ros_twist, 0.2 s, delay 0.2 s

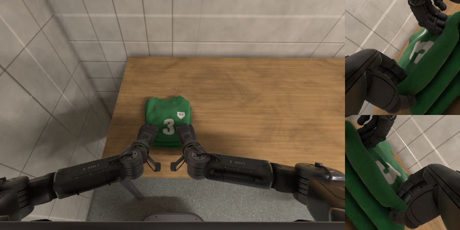R 449 -37 864, 45 -1 -89, 85 30 43, 22, tips 12 21 104, 18 56 105, 3 55 105, -10 55 102, -23 57 92. L 448 81 864, 45 0 -89, -85 31 -43, 22, tips 12 -21 105, 18 -56 105, 4 -56 105, -10 -56 102, -23 -57 92. Base. Head 0 55. Camera 125 0 1475, 57 0 -82, 0 -100 0

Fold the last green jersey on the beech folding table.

right_twist: {linear: {x: -0.043, y: -0.001, z: 0.004}, angular: {x: 0.00, y: 0.02, z: 0.00}}
right_gripper: {position: 0.031}
right_thumb: {thumb_x: 0.001, thumb_y: -0.008, thumb_z: 0.000}
right_index: {index_x: 0.000, index_y: 0.008, index_z: 0.000}
right_middle: {middle_x: 0.000, middle_y: 0.009, middle_z: 0.000}
right_ring: {ring_x: 0.000, ring_y: 0.008, ring_z: 0.000}
right_little: {little_x: 0.001, little_y: 0.008, little_z: 0.000}
left_twist: {linear: {x: -0.044, y: 0.005, z: 0.009}, angular: {x: 0.00, y: 0.05, z: 0.00}}
left_gripper: {position: 0.032}
left_thumb: {thumb_x: 0.003, thumb_y: 0.009, thumb_z: 0.000}
left_index: {index_x: 0.000, index_y: -0.007, index_z: 0.000}
left_middle: {middle_x: 0.000, middle_y: -0.009, middle_z: 0.001}
left_ring: {ring_x: 0.000, ring_y: -0.008, ring_z: 0.000}
left_little: {little_x: 0.000, little_y: -0.006, little_z: 0.000}
cmd_vel: {linear: {x: 0.000, y: 0.000}, angular: {z: 0.00}}
head: {pan: 0.00, tilt: 0.00}
